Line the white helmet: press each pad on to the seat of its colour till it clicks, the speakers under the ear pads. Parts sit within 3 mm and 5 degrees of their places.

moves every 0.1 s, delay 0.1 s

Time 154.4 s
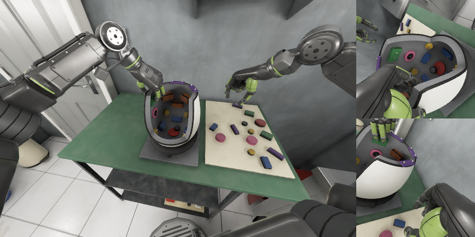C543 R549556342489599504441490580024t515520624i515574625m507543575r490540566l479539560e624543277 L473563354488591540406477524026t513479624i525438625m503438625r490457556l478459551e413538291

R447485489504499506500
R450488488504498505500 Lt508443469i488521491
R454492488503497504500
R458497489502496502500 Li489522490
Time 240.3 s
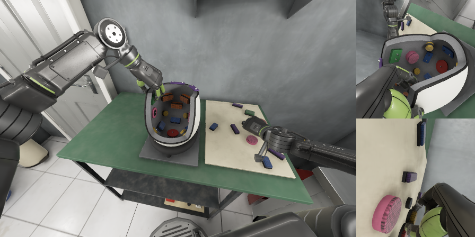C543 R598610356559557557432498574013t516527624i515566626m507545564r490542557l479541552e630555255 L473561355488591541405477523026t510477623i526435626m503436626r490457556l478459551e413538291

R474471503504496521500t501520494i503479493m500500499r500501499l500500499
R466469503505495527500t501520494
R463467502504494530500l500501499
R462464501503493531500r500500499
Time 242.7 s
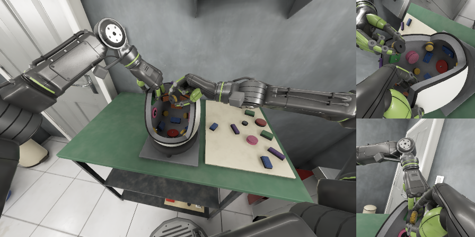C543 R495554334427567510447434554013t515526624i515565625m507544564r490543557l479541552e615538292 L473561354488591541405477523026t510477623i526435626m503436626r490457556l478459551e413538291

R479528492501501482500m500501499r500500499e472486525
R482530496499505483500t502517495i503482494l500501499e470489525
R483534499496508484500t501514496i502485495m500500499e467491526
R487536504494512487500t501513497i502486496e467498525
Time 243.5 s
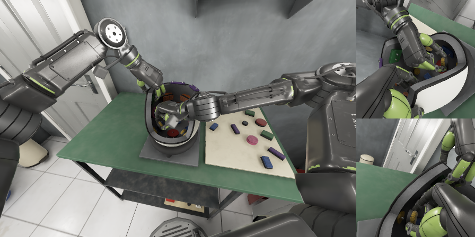C543 R482584335464593511439468573013t515527624i515565626m507545563r490543556l478542551e590531312 L473561354489591541405478523026t510476623i526435626m503436626r490457556l478459551e413538291

R497510502497506500500t500509498i501490498
R497504499499503501500t500508498i501491498
Rt500508498i501492498r500499501
Rt500506499i501494499m500500502l500499501
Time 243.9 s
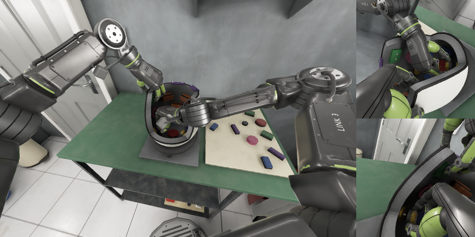C543 R481589337465593510449472581013t515527624i515565626m507545563r490543556l478542551e586535316 L473562354489591541405478523026t510477623i526435626m503436626r490457556l478459551e413538291

Rt501505499i501495499m500499503r500499503l500499502
Rt501504499i501496499m500499504r500499503l501499503
R501499499m500499504r500499503l501499503
R502499499t500503499i500496499r500499503l501499503
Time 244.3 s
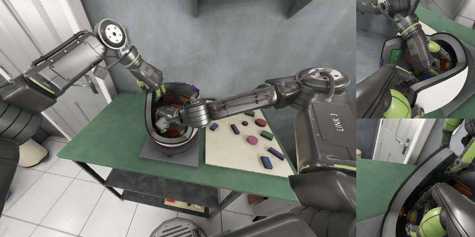C543 R481589337465593510449472581013t515526624i515566626m507544566r490542559l478541553e586535316 L473562354489591541405478523026t510477623i526435626m503436626r490457556l478459551e413538291

R502500499t500507499i500494499m499500502
Rt500511497i501489497m500501500r499500500l500500501
Rt501516496i502484495m500501498r499501498l500501498
Rt501514497i502486496m500500497r500500497 Lt509447470
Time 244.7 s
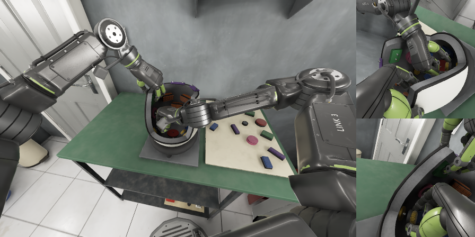C543 R481589337465593510449472581013t515527624i515566626m506543568r490541561l479540556e586535315 L473562354489591541405478523026t510477623i526435626m503436626r490457556l478459551e413538291

Rt501512497i502487496m500500497r500501497
R500499499i502488497m500500497r500501497l500501498
R498498498t501511497i502489497
R497498497499499500500t501510498i501490498m500501498r500501498l500501498
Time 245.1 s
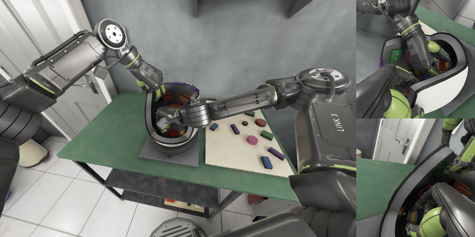C543 R481589337465593510449472581012t515527624i515565626m507544564r490542557l478541553e586535315 L473562354489591541405478523026t510477623i526435626m503436626r490457556l478459551e413538291

R497499497t501509498i501491498
R497500498
R497500497t501507499i501493498m500500501l501499500
R497500497t501506499i501494498m500499502r500499502l501499501
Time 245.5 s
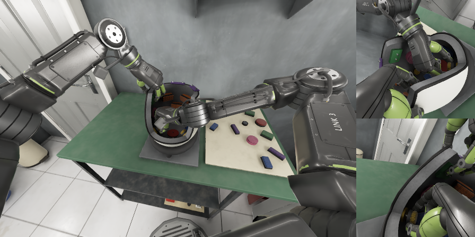C543 R479589337465593509448473581013t515527624i515566626m507545563r490543556l478542551e585535316 L473562354489591541405478523026t510476623i526435626m503436626r490457556l478459551e413538291

R497501497t501505499i501495499m500499503r500499503l501499502
R497501496m500499504r500499503l500499503
Rt502508498i501492498
R499499498m500501500r500500499l501500500
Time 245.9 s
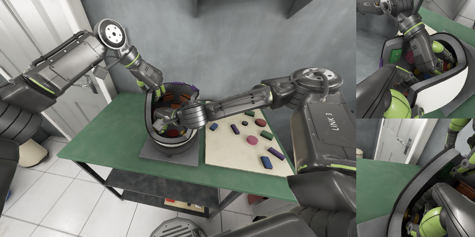C543 R478590336465593509448473581010t515529624i515564625m507544567r490542559l478541554e583535317 L473562354489591541405478523026t510476623i526435626m503436626r490457556l478459551e413538291

Rt502505499i501494499l500500499
Ri501495499r500500499
R501499499t502506499
R502498499t501504499i500496499
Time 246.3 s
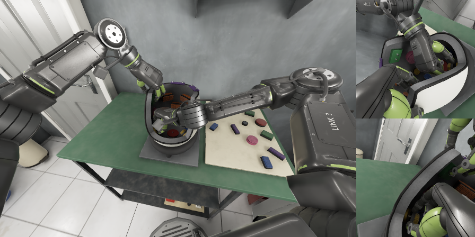C543 R478590336465593509448473581009t515529624i515563625m507545566r490542558l478540553e583535317 L473562354489591541405478523026t510477623i526435626m503436626r490457556l478459551e413538291

R505497500t501503499i500497499m500499501r500500501l501500501
R508496502t500502500m500499502r500500502
R508496503t500501500i500498500m500499503r500499503l501500502
Rl500499502
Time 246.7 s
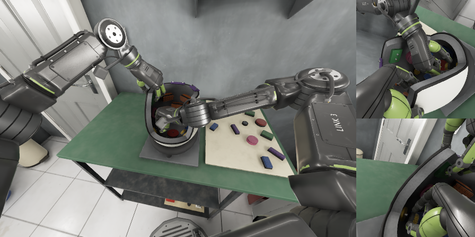C543 R481589337465593509448473581010t515529624i515563625m507544567r490542560l479540554e586535316 L473562354489591541405478523026t510477623i526435626m503436626r490457556l478459551e413538291

Ri500499500m499500503r500499502l500499502
Rt500501500r500500502l500500502
Rm500500502
Rm500500502
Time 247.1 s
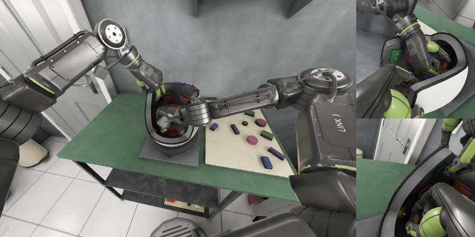C543 R481589337465593509448473581010t515528624i515564626m506543570r490541562l478540556e586535315 L473562354489591541405478523026t510476623i526435626m503436626r490457556l478459551e413538291

R501498499501500499500t500502500i500498500r500500501l500500501
R507492498502500496500e501487496
R514484498502499493500
R520475498503499490500i500498499
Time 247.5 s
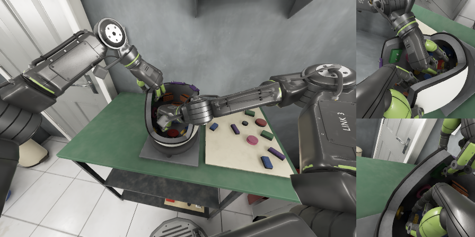C543 R483586337469594511447473581010t515529625i515564626m506543572r490541564l478540558e587532314 L473561354489591541405478523026t510476623i526435626m503436626r490457556l478459551e413538291

R523469499505499488500
R523466504507499490500r500500501
R521466510509498494500m500500501
R517467516512497498500e516491485
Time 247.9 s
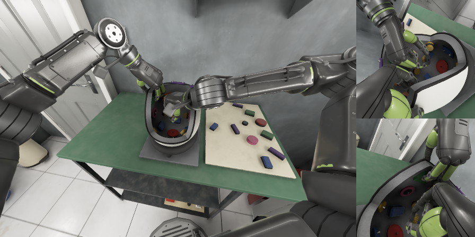C543 R493573339483597519442475577010t515528625i515564625m506543572r490541564l478540558e592522308 L473561354489591541405478523026t510476623i526435626m503436626r490457556l478459551e413538291

R513467520514495500500
R511467524518493499500
R511468527523492498500
R513471530526492496500
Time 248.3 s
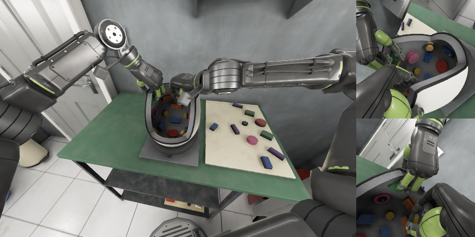C543 R499559350483590541435458564010t515528625i515564625m506543573r490541564l478540558e599520301 L473562354489591541405478523026t510476623i526435626m503436626r490457556l478459551e413538291

R516477531527493493500
R519485530525495490500
R521492528522498489500e508508496
R524499527518501489500e507508497
